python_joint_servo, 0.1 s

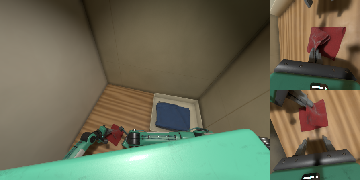R joints 19 23 -82 103 11 -64 30, 317 31 72, 23 29 -93, 79 -61 0, 60. L joints -10 29 -30 98 44 -40 -115, 403 148 48, 36 -53 -77, -62 48 -62, 2. Torso joints 921. Base. Head -9 52. Camera 127 -10 906, 61 -9 -79, -15 -99 0
right.servo_j([0.323, 0.401, -1.425, 1.803, 0.191, -1.125, 0.524])
right.gripper.move(0.060)
left.servo_j([-0.181, 0.501, -0.524, 1.705, 0.766, -0.690, -2.002])
left.gripper.move(0.002)
torso.move(0.921)
base.move(0.000, 0.000, 0.000)
head.move(-0.151, 0.902)

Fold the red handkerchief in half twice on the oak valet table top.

left.servo_j([-0.205, 0.515, -0.524, 1.701, 0.777, -0.650, -2.019])
left.gripper.move(0.004)
head.move(-0.149, 0.905)
